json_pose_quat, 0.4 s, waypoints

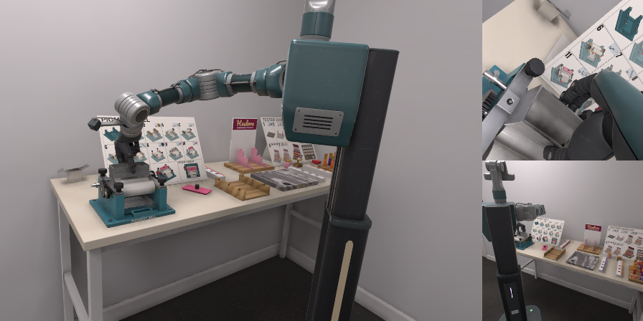R 571 -98 935, -16 -12 -98, 72 -69 -4, 45, tips 14 16 124, 23 76 125, 6 75 124, -10 43 56, -22 42 51. Base. Camera 128 768 1213, 9 -97 -24, -99 -12 9
{"arm": {"position": [0.571, -0.098, 0.935], "rotation": [0.022, 0.914, 0.394, -0.099], "gripper": 0.045, "thumb": [0.014, 0.016, 0.124], "index": [0.023, 0.076, 0.125], "middle": [0.006, 0.075, 0.124], "ring": [-0.010, 0.043, 0.056], "little": [-0.022, 0.042, 0.051]}, "base": [0.000, 0.000, 0.000]}

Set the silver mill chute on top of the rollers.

{"arm": {"position": [0.571, -0.097, 0.938], "rotation": [0.018, 0.913, 0.395, -0.096], "gripper": 0.030, "thumb": [0.016, 0.037, 0.120], "index": [0.022, 0.067, 0.124], "middle": [0.006, 0.066, 0.122], "ring": [-0.011, 0.042, 0.056], "little": [-0.021, 0.041, 0.051]}}
